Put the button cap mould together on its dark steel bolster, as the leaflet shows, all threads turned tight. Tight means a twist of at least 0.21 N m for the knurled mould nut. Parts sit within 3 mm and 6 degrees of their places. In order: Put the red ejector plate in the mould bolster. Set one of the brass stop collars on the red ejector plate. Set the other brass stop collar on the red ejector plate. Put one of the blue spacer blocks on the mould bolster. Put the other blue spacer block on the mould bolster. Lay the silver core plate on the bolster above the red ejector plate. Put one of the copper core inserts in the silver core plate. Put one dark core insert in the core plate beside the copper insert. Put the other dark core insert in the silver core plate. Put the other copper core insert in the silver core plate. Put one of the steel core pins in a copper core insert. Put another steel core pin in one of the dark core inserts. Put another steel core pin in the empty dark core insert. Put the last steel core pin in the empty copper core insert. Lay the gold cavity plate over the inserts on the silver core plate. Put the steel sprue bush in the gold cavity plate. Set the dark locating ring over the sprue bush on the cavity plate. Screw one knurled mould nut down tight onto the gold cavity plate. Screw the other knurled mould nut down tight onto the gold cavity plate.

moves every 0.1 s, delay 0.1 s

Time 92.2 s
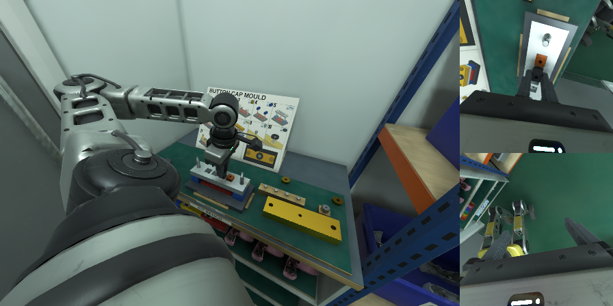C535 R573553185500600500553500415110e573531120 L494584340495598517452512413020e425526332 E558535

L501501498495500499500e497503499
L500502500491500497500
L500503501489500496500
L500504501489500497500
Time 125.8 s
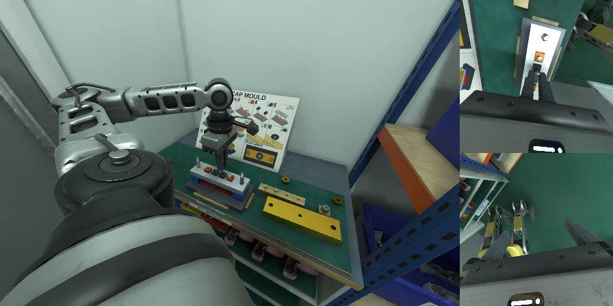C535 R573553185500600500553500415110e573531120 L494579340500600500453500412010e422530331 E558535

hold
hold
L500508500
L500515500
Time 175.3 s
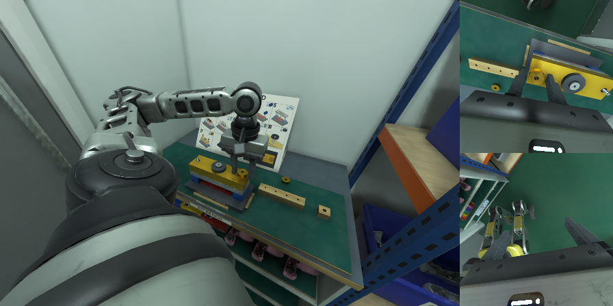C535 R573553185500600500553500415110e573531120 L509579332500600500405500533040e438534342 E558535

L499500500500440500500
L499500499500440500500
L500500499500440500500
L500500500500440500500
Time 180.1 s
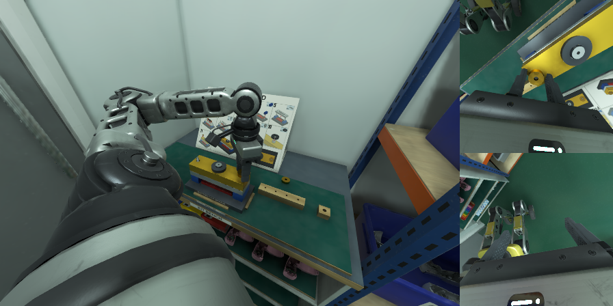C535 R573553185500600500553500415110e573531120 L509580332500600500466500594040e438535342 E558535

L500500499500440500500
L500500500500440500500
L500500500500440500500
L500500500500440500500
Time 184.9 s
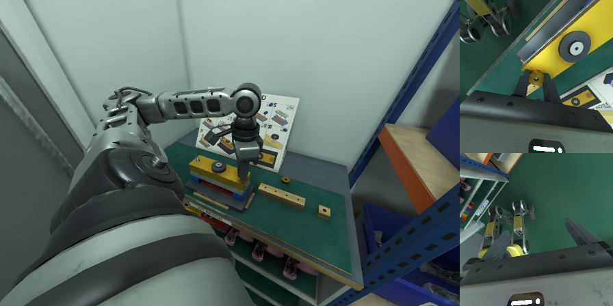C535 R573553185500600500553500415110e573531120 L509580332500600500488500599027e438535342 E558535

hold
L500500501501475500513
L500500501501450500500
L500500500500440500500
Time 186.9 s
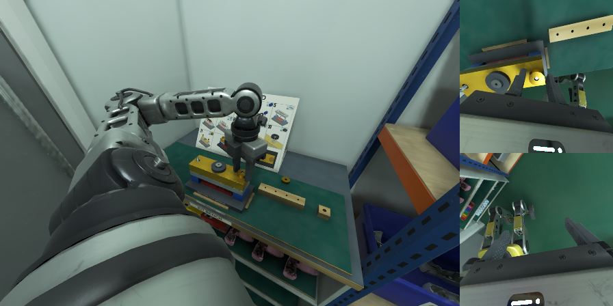C535 R573553185500600500553500415110e573531120 L509580332500600500570500428040e438535342 E558535

L500500500500440499500
L500500500500440500500
L500500500500440500500
L500500500500440500500
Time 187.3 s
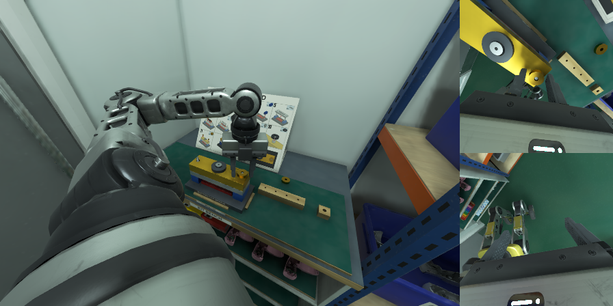C535 R573553185500600500553500415110e573531120 L509580332500600500600500509040e438535342 E558535

L500500500500448500460
L500500500500489500500
L500500500500534500500
L501500500500556500500
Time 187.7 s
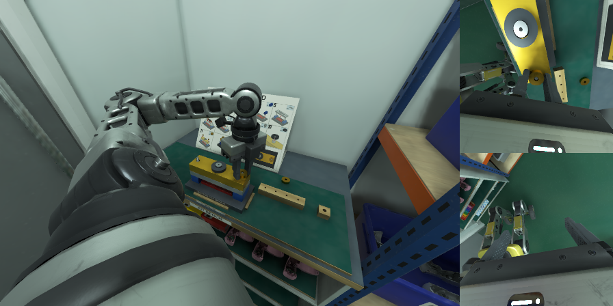C535 R573553185500600500553500415110e573531120 L509580332500600500588500547029e438535342 E558535

L500500500500560500500
L500500500500560500500
L500500500500561500500
L500500500500561500500
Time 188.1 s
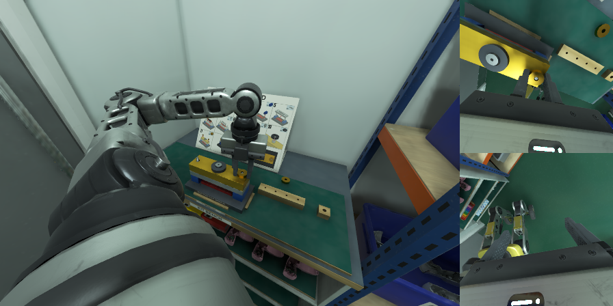C535 R573553185500600500553500415110e573531120 L509580332500600500593500462029e438535342 E558535

L500500500500560500500
L500500500500560500500
L500500500500560500500
L499500500500560500500
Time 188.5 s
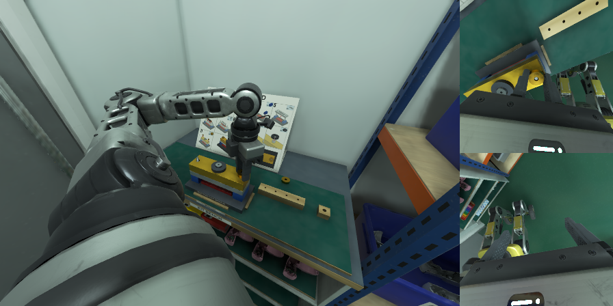C535 R573553185500600500553500415110e573531120 L509580332500600500528500404029e438535342 E558535

L499500500500560501500
L499500501500560501500
L499500501500560500500
L500500501500560500500
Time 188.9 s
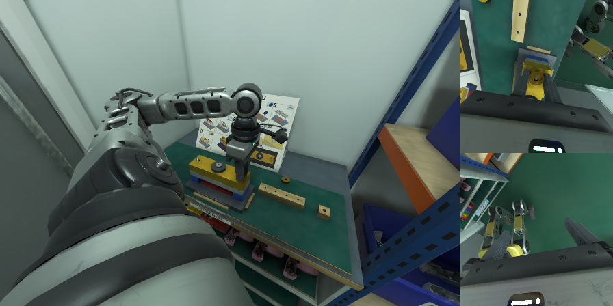C535 R573553185500600500553500415110e573531120 L509580332500600500443500418029e438535342 E558535

L500500501500560500500
L500500501500560500500
L500500501500560500500
L500500501501560500500
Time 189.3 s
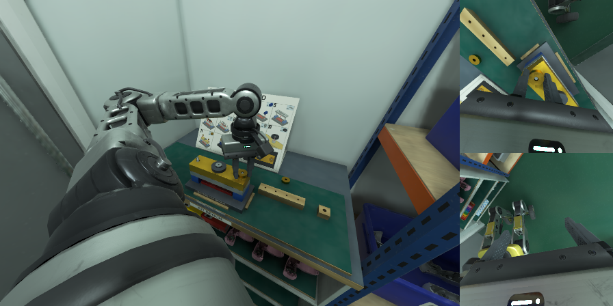C535 R573553185500600500553500415110e573531120 L509580332500600500400500492029e438535342 E558535

L500500501501560500500
L500500501500560500500
L500500501500560500500
L501500501500560500500
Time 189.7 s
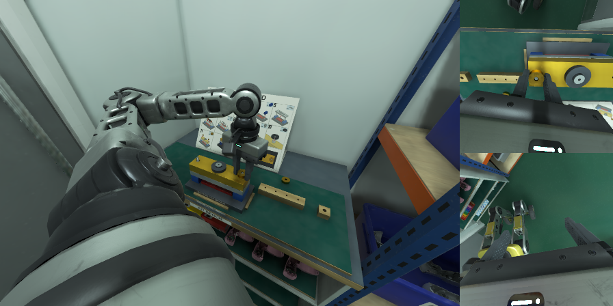C535 R573553185500600500553500415110e573531120 L509580332500600500431500572029e438535342 E558535

L501500501500556500500
L501500501501536500500
hold
hold
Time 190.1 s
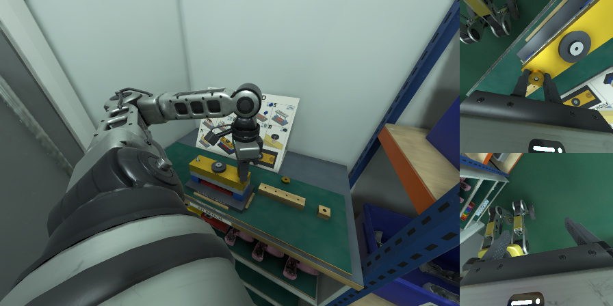C535 R573553185500600500553500415110e573531120 L509580332500600500489500599029e438535342 E558535

hold
L501500501500476500511
L501500501500451500500
L501500501501441500500
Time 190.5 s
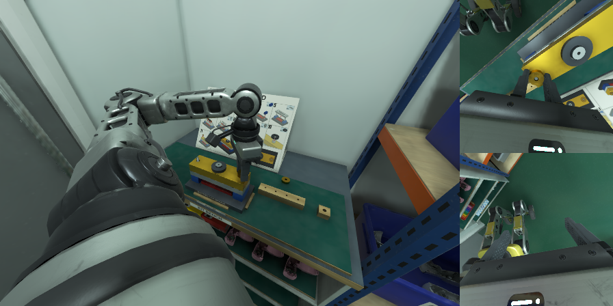C535 R573553185500600500553500415110e573531120 L509580332500600500467500594040e438535342 E558535

L500500499501440500500
L500500499500441500500
L500500500500441500500
L500501500500441500500
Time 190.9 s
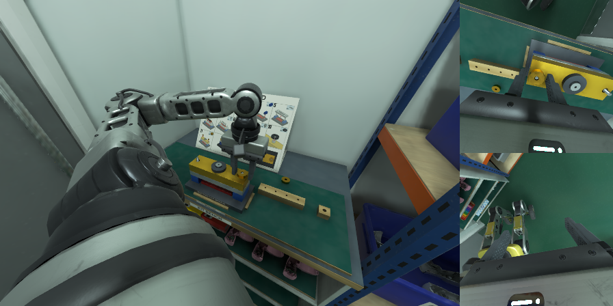C535 R573553185500600500553500415110e573531120 L509580332500600500406500534040e438536342 E558535

L500501500500441500500
L499500500500441500500
L499500500500440500500
L500500500500441500500
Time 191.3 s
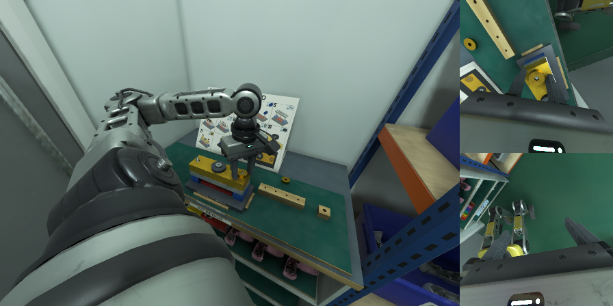C535 R573553185500600500553500415110e573531120 L509580332500600500414500450040e438535342 E558535

L500500500500441500500
L500500500500441500500
L500500500500441500500
L500500500500441500500
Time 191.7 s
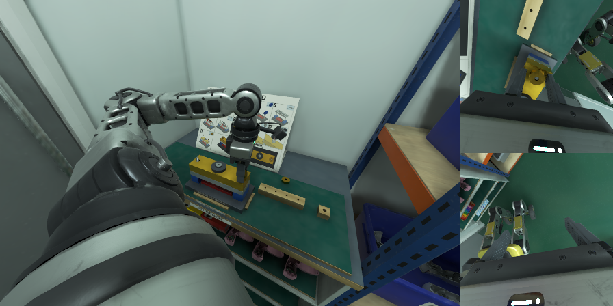C535 R573553185500600500553500415110e573531120 L509580332500600500484500401040e438535342 E558535

L500500500500441500500
L500500500500441500500
L500500500500440500500
L500500500500440500500
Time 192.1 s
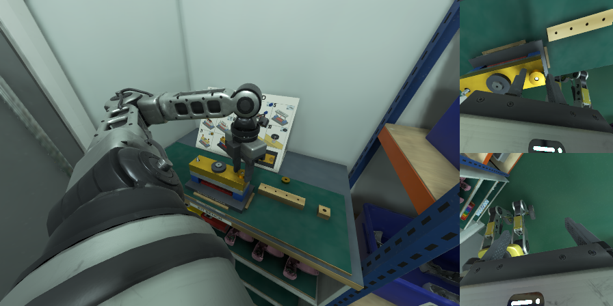C535 R573553185500600500553500415110e573531120 L509580332500600500565500424040e438535342 E558535

L500500500500441500500
L500500500500441500500
L500500500500441499500
L501500500500441499500
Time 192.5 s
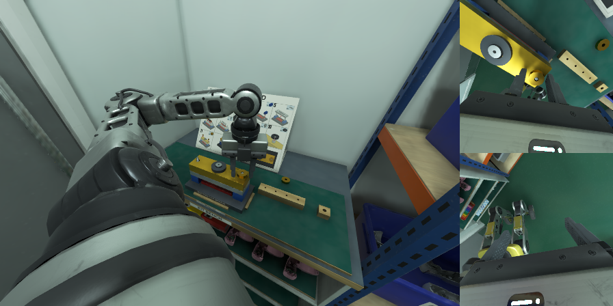C535 R573553185500600500553500415110e573531120 L509580332500600500600500502040e438535342 E558535

L500500499500441500500
L500500500500441500500
L500499500500449500460
L500499500500489500500
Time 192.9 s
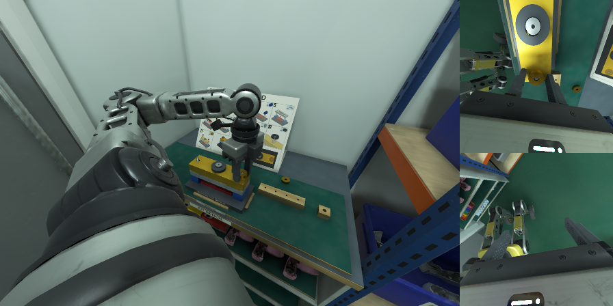C535 R573553185500600500553500415110e573531120 L509580332500600500563500577040e438535342 E558535

L501500500500533500500
L500501500500555500500
L500500500500558500500
L500500501500558500500
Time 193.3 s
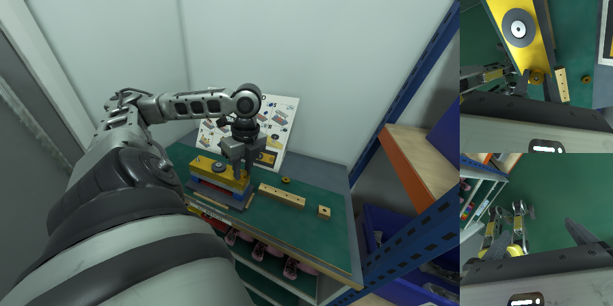C535 R573553185500600500553500415110e573531120 L509580332500600500591500542028e438535342 E558535

L500500501500559500500
L500500501500559500500
L500500500500559500500
L500500500500559500500
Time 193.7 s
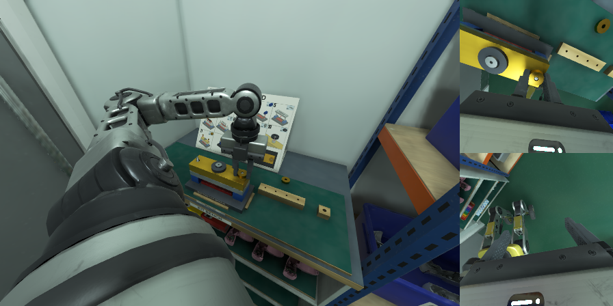C535 R573553185500600500553500415110e573531120 L509580332500600500590500457027e438535342 E558535

L500500500500559500500
L500500500500559500500
L500500500500559500500
L499500500500559500500
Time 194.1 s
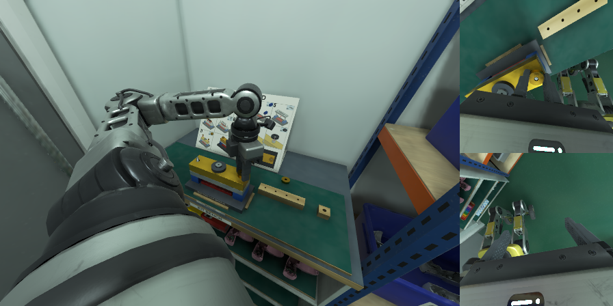C535 R573553185500600500553500415110e573531120 L509580332500600500525500403027e438536342 E558535

L499500500500559500500
L499500501500558500500
L500500501500558500500
L500500501500559500500
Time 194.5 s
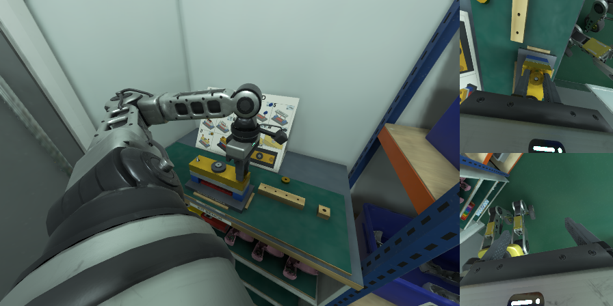C535 R573553185500600500553500415110e573531120 L509580332500600500443500418027e438536342 E558535

L500500501500559500500
L500500501500559500500
L500500501500555500500
L500500501500535500500
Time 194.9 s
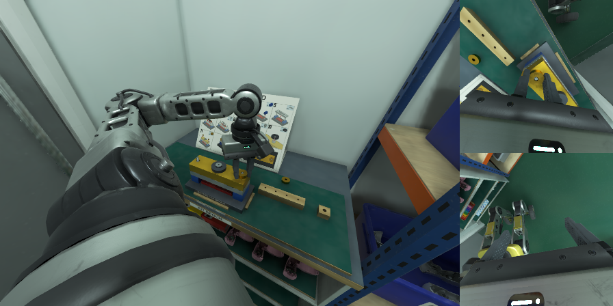C535 R573553185500600500553500415110e573531120 L509580332500600500400500491027e438536342 E558535

hold
hold
hold
L500500501500521500500
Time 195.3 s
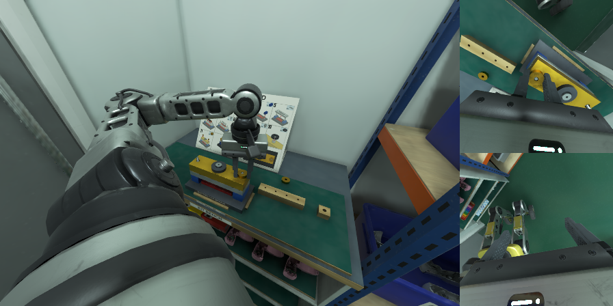C535 R573553185500600500553500415110e573531120 L509580332500600500401500512027e438536342 E558535

L500500501500542500500
L500500501500551500500
L500500501500548500500
L501500501500531500500
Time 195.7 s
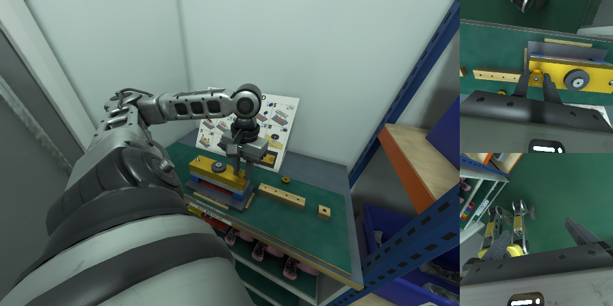C535 R573553185500600500553500415110e573531120 L509580332500600500423500564027e438535342 E558535

hold
hold
hold
L501500501500519500500
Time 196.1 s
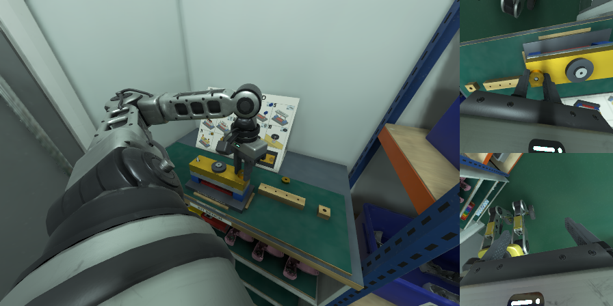C535 R573553185500600500553500415110e573531120 L509580332500600500436500577027e438536342 E558535

L501500501500538500500
L501500501500545500500
L501500501500542499500
L501500501500527499500
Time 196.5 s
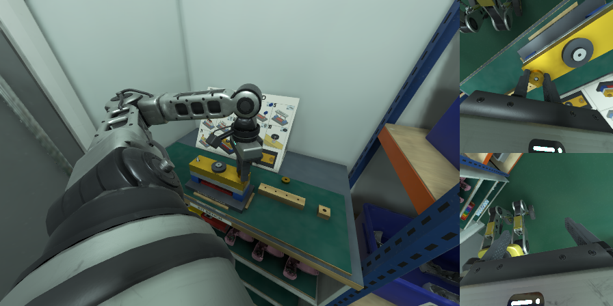C535 R573553185500600500553500415110e573531120 L509580332500600500481500598027e438536342 E558535

L501500501500512500500
hold
hold
L501500501500479499513
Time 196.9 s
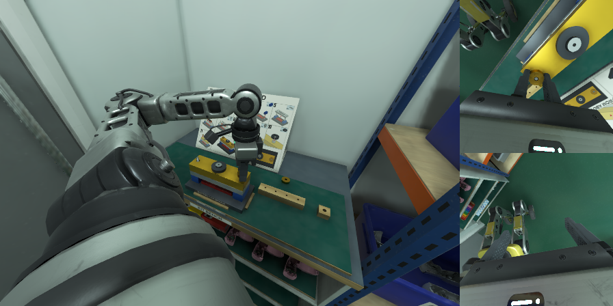C535 R573553185500600500553500415110e573531120 L509580332500600500496500600027e438536342 E558535

L500500501500457499500
L500500500500448500500
L499500499500451501500
L500500500500469500500
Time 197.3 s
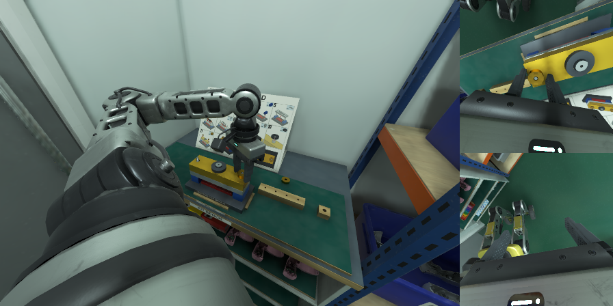C535 R573553185500600500553500415110e573531120 L509580332500600500441500581040e438535342 E558535

L500500500500489500460
hold
hold
hold
L499500500501503500500
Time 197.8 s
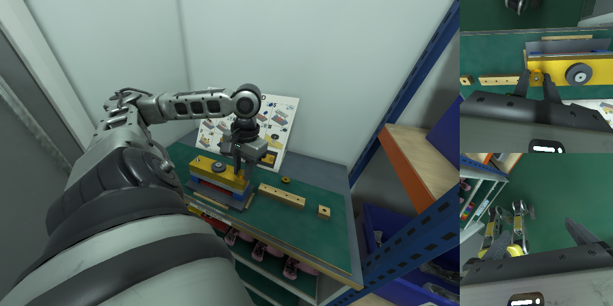C535 R573553185500600500553500415110e573531120 L509580332500600500427500568028e438535342 E558535

L499500500501516500500
L499500500500531500500
L499500500500539501500
L499500500500538500500
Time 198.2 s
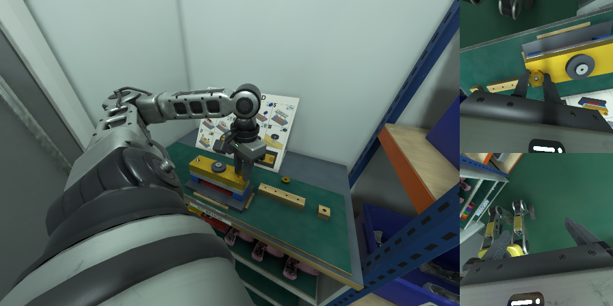C535 R573553185500600500553500415110e573531120 L509580332500600500448500585028e437535342 E558535

L500500501500525500500
hold
hold
hold
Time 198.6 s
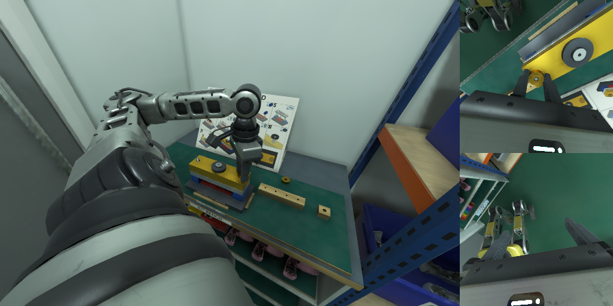C535 R573553185500600500553500415110e573531120 L509580332500600500474500597029e438535342 E558535

L500500501500501500510
hold
L500500500
hold
L500495499
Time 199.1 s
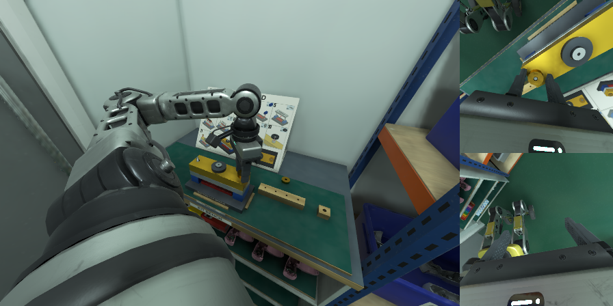C535 R573553185500600500553500415110e573531120 L509580332500600500475500597039e438535342 E558535

L500485500
L502482501500496500500
L507487502500490500500
L514493506500479500500e523523509
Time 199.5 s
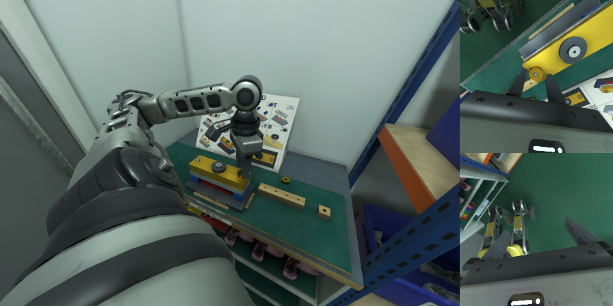C535 R573553185500600500553500415110e573531120 L509575332500600500473500596039e439537343 E558535

L522498509500466500500e529517509
L527500511500457500500e530508509
L529502512500453500500e528499508
L529506513501452500505e526498507
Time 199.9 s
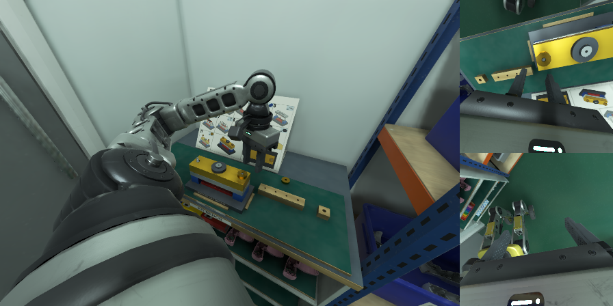C535 R573553185500600500553500415110e573531120 L517574336500600500433500574039e451545346 E558535

L530511512501453500500e524500506
L530517512500453500500
L529522512500452500500
L529525512500452499500
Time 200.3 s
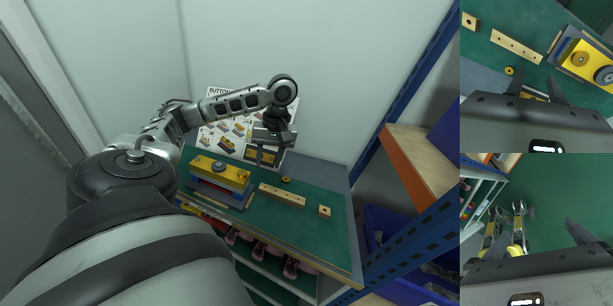C535 R573553185500600500553500415110e573530120 L530578341500600500401500513044e462545349 E558535

L529525512501453499500
L529524512501453500500
L529523512500453500500
L524519510500460500500
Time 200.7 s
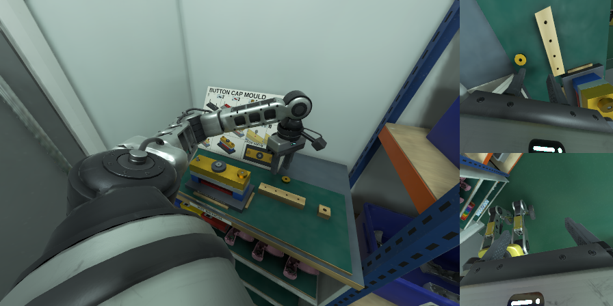C535 R573553185500600500553500415110e573530120 L543588346500600500416500446044e473551349 E558535

L517513507500472500500
L510507504501484499500
L504502502501493499500
hold
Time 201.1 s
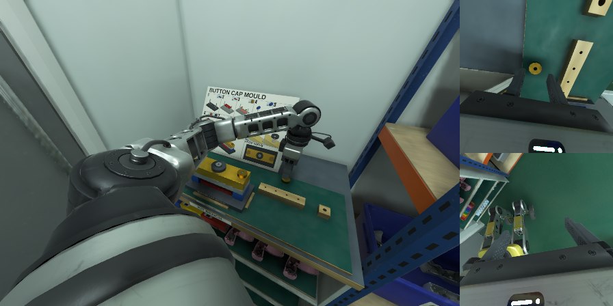C535 R573553185500600500553500415110e573530120 L551594349500600500448500415044e481555347 E558535

hold
L500500500
L500505500
L501515500
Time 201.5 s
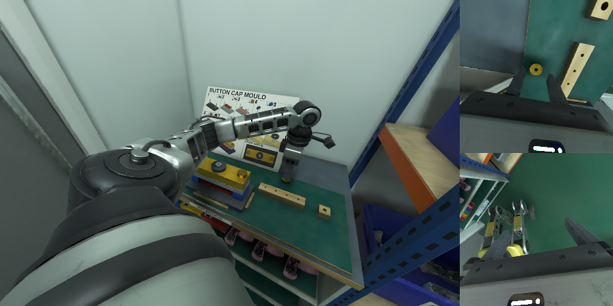C535 R573553185500600500553500415110e573530120 L551594350500600500449500414044e481555347 E558535

L501520500
L500519500
L500514500
L500510500
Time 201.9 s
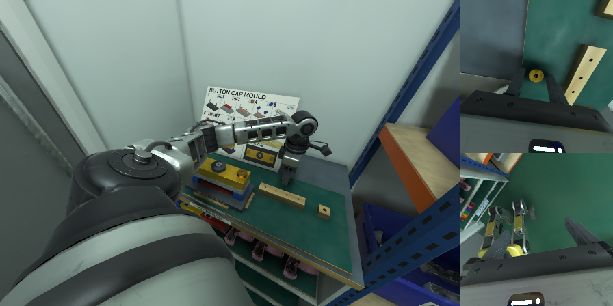C535 R573553185500600500553500415110e573530120 L551602350500600500449500414044e480557346 E558535

L500505500
L500502500
hold
L500500500500500500460
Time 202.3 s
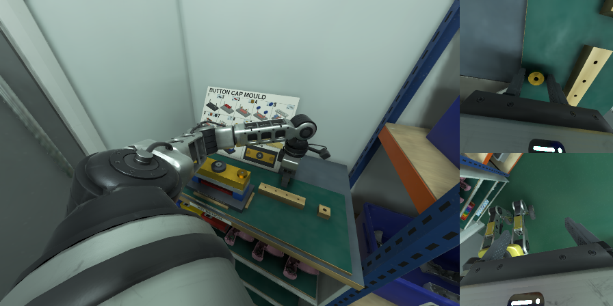C535 R573553185500600500553500415110e573530120 L551604350500600500449500414044e480558346 E558535

L500500500500500500460
L500500500500500500470
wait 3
L500487500
L499471500500499500500
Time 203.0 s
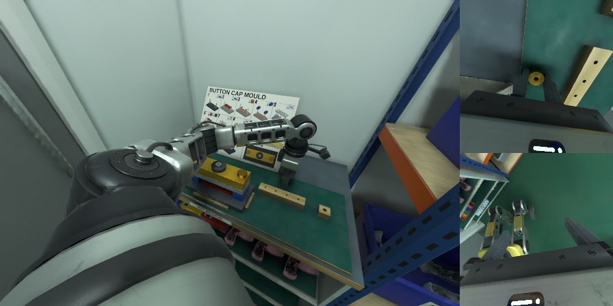C535 R573553185500600500553500415110e573530120 L551604350500600500449500414029e480558346 E558535

L498452500500496500500e504479505
L494441500500491500500e500465508
L484441501500478500500e489458509
L474453501499464500500e481471506
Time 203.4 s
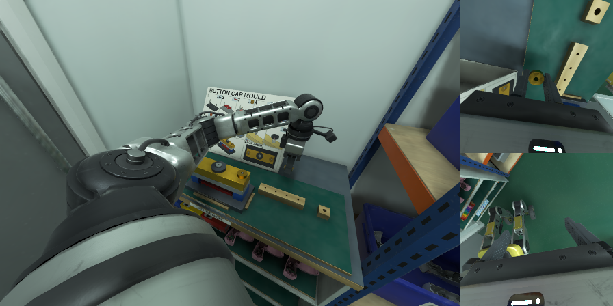C535 R573553185500600500553500415110e573531120 L550586350500600501455501411029e480550348 E558535

L468473500499455500500e473486503
L466490500499451500500
L465498501500449500500
L465499501500449500500
